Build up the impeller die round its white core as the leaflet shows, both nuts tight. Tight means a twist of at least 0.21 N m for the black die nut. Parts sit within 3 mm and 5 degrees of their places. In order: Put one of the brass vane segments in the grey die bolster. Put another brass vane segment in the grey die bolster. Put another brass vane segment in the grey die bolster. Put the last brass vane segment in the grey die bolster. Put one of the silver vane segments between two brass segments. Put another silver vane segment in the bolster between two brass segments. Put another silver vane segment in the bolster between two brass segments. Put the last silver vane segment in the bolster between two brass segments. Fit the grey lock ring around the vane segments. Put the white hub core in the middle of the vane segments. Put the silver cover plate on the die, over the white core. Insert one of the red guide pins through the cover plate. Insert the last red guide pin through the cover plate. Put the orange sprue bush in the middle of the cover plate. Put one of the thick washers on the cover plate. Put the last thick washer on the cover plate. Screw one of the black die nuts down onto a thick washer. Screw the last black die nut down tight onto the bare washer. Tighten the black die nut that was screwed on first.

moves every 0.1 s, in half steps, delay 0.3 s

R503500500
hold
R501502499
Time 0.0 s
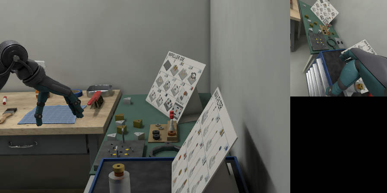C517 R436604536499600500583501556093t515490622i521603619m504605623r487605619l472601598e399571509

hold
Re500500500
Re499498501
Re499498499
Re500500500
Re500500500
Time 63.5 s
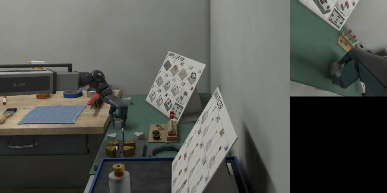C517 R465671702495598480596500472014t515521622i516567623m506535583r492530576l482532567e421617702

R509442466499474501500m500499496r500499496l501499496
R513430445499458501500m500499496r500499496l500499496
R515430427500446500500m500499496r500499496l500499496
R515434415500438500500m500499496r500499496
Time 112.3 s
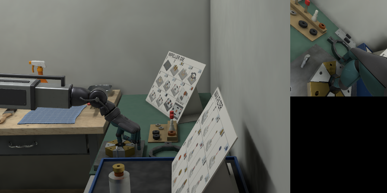C517 R481666621498600496600501491025t515516622i515578623m507535580r491530572l482531565e430613621

Rm500501502l500501502
Rm500500502r500500502
hold
Rm500500502
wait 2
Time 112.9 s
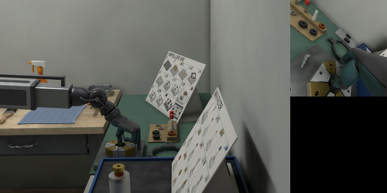C517 R481666621498600496600501491026t515517622i515578623m506536586r492532578l482532570e430613621

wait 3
R501498501
R499484501
R496466501
R506452506
R522450512
R555466525501498499500
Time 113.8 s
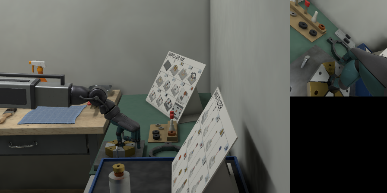C517 R481662621498600496600501491026t515517622i515578623m506536586r492532578l482532570e429610621

R584488541
R598504547501498499500
R600516548503498497500
R593532544503498497500
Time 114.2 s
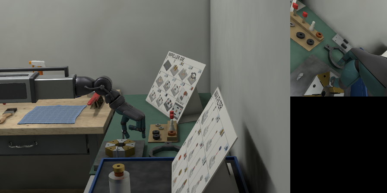C517 R489655625499600497600501492026t515517622i515578623m506536586r492532578l482532570e435604623

R583544539503498497500
R562542532
R541534522503500497500
R521522510
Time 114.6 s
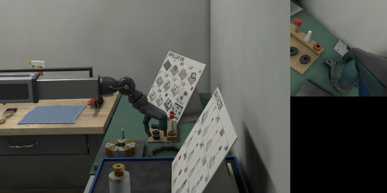C517 R512661636499600499600501494026t515517622i515578623m506536586r492532578l482532570e460609632

hold
hold
hold
hold
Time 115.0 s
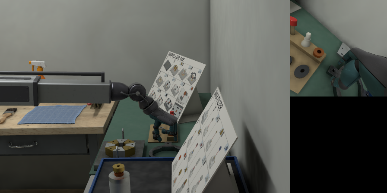C517 R518666639500600500600500494026t515517622i515578623m506536586r492532578l482532570e465614634

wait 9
R500514500
R500528500500498500500
R501532499
R501528499
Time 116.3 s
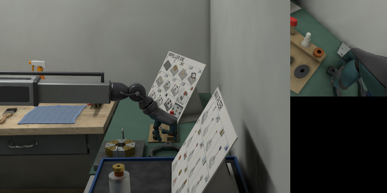C517 R517666638501600500600499494026t515517622i515578623m506536586r492532578l482532570e465615634

R500516500
hold
hold
hold
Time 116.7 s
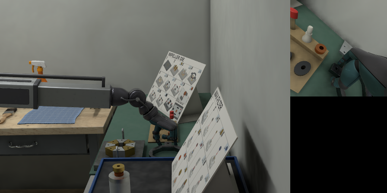C517 R517673638500600500600500494026t515517622i515578623m506536586r492532578l482532570e465619634

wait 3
Rt500499500i500502500
Rt500503500i500503500
Rt500504500i500501500
hold
Rt500503500
Rt500504500
hold
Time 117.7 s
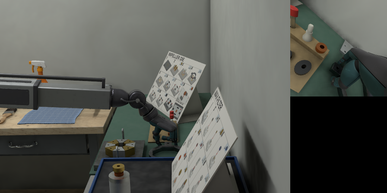C517 R517673638500600500600500494025t515519622i515580623m506536586r492532578l482532570e465619634

Rt500503500i500505500
Rt500504500
hold
Rt500504500
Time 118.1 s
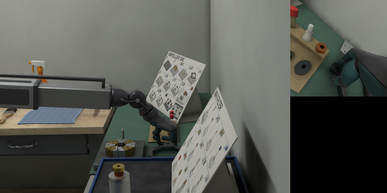C517 R517673638500600500600500494020t515523622i515580623m506536586r492532578l482532570e465619634

Rt500504500
hold
Rt500500499i500499500
Rt501510496i501488500m500499498r500499498l501500499
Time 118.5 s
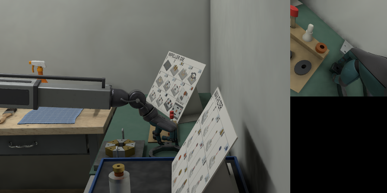C517 R517673638500600500600500494017t516528622i515584623m506536586r492532578l482532570e465619634

Rt502525490i502472498m500498496r500499496l501499496
Rt504537481i504460491m500498496r500499496l502499496
Rt504532482i504465490m500498496r500499496l502499496
Rt505538479i506460484m500498496r500499496l502500496
R501486499m500499496r500499496l501499496
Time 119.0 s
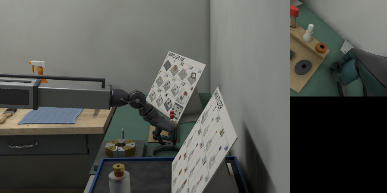C517 R517673638500600500600500494003t516535620i516572623m506535583r492531575l482531567e465620634

R500466494t505538478m500499496r500499496l501499496
R499440487m500499496r500499496l500499496
R499418479m500499496r500499496
R498412472m500499496r500499496l500500498
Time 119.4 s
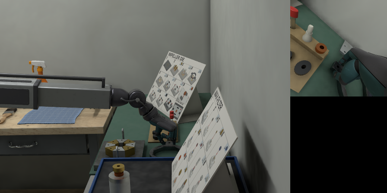C517 R517670638500600500600500494002t516536621i515572623m507533578r492529571l484530562e465617633

R498416466t505538477m500499496r500499496l500501498
R498422458499500501500
R496426450m500500497r500500497
R497432445
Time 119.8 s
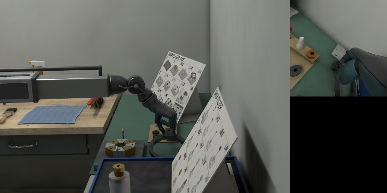C517 R517653632500600500600500494001t516536621i515572623m507532573r492528567l483530558e464602628

R497438439
R495446432
R495454426
R495462426
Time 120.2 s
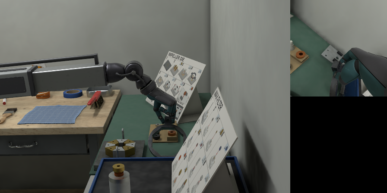C517 R516638620500600500600500494001t516535621i515571623m507532570r492528565l483531557e464590618

R495470432
R498478438
R498486441
R495490446
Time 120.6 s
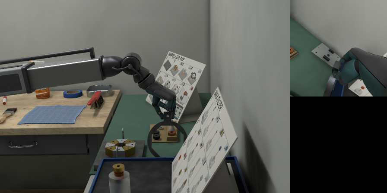C517 R515630604500600500600500495001t516535621i515571623m507532570r492528565l483531557e463583605

R495488452
R493472465
R488444479
R479418493500502500500
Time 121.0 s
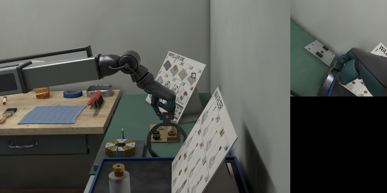C517 R514628594500600500600500495001t516535621i515571623m507532570r492528565l483531557e462581596

R467412498
R452420502t505540476i506461485m500501499r500501498
R433440503
R421464505
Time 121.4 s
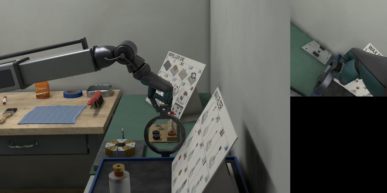C517 R510614589499600500600501494001t516535621i515571623m507532570r492528565l483531557e458569591

R416482506
R415490507
R418494507
R424496507
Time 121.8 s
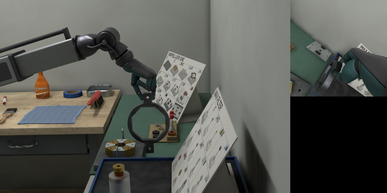C517 R494607589500600500600500494002t514535622i516571623m507532569r492529564l483531557e443563592

R431496506
R440494508t508540475
R452494508
R469496505
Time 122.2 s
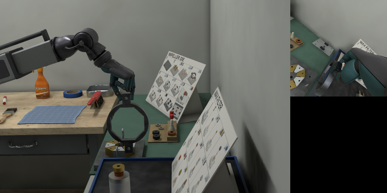C517 R477607590500600500600500494002t514535622i516571623m507532569r492529564l483531557e426564594

hold
hold
R500492503
R498496513
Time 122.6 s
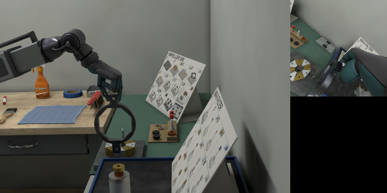C517 R469607591499600500600501494002t515535622i516571623m507532569r492529564l483531557e419565595

R497500525
R497502531
R498500533
R501496533501500499500
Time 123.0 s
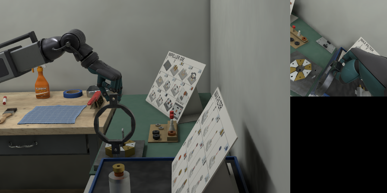C517 R469608594499600500600501494002t515535622i516571623m507532569r492529564l483531557e419565597

R501494533503498497500
R502494537504498499500
R502496542506500500500
R504500550506500500500
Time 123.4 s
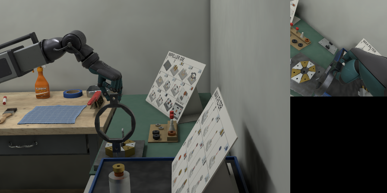C517 R469609600500600501600500494002t515535622i516571623m507532569r492529564l483531557e418566602

R503504555506500497500
R503508558507500499500t508540474
R503512558507500499500
R505518557507500499500
